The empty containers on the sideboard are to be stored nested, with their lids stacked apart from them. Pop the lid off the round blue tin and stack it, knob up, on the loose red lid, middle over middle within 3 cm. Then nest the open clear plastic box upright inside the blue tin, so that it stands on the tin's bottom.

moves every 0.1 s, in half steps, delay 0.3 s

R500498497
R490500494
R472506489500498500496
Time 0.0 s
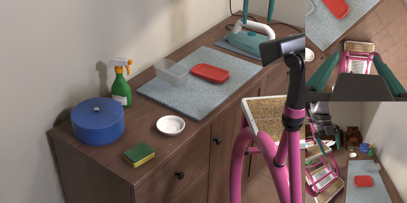C536 R592685620500600500600500507080e630568549

R451512484500496500500
R430516477502494501494
R415520469503492500500
R407522467502490501500
R401524468503488503500
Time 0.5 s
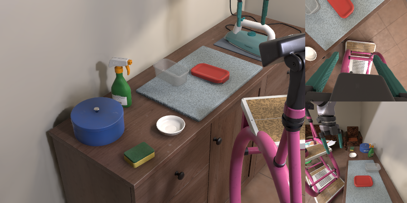C536 R581687617500600500600500509080e627568551

R402524466503486503497
R401524465503484503500
R402524466503484503500
R403524469503484503500
R404524467503484503496
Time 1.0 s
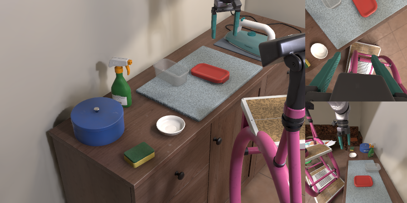C536 R555694608499600502598501521071e615572557

R404524467503484503500
R402522466503486503500
R402524466503486503500
R402524466503484503496
R401524468503484503500
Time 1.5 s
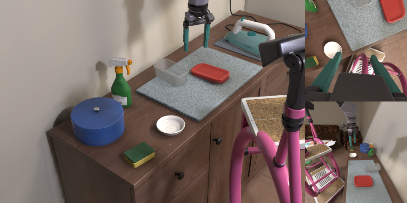C536 R528702600497600505593501536067e599579562

R404524467503484503500
R404524467503484503500
R402522466503484503496
R402524466503484503500
R404524467503484503500
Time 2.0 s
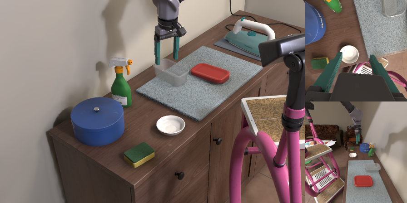C536 R501709591495600506587501549063e580591563

R404524467503486503500
R402524466503486503497
R404526467503484503500
R406528469503484503500
R406534469503486503500
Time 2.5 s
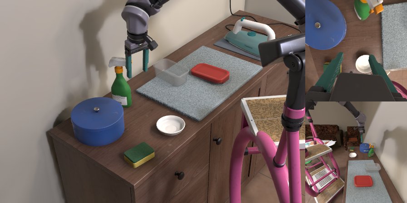C536 R473716583493599508579501561056e562607561

R407538470503486503496
R417542473503488503500
R430546480503492503500
R452544488502494501500
R476536495500496503500
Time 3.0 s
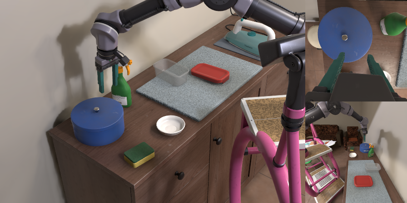C536 R448726575491599509570500571052e545632556

R490520499
R498504499502500501497
R501498498502500501497
hold
hold
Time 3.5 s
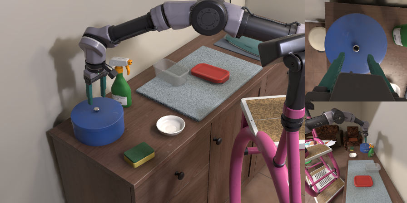C536 R440734574490599510568500573052e539645554

R501496498
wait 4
R504494498
hold
hold
hold
R499508502
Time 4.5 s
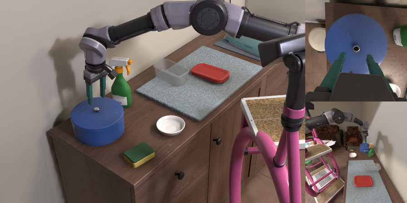C536 R441734574490599510568500573049e540644554

R496522505
R495536506
R493542505
R495536503
R497528503500500500500
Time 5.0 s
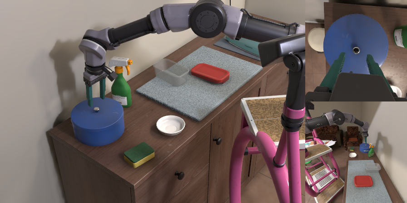C536 R440739575490599510568500573049e538649554

R500522503
R499516502
R500508500
R501500498
hold
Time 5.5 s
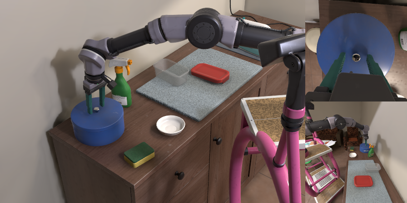C536 R438747576490599510568500573049e537657554

R501496498500500500460
R501496498500500500460
R503496500500500500460
hold
hold
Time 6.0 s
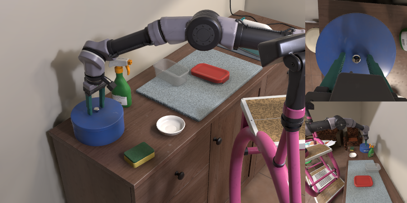C536 R438748576490599510568500573049e536658554

R503498497500500500469
hold
R501496498
R501494498
R501484498
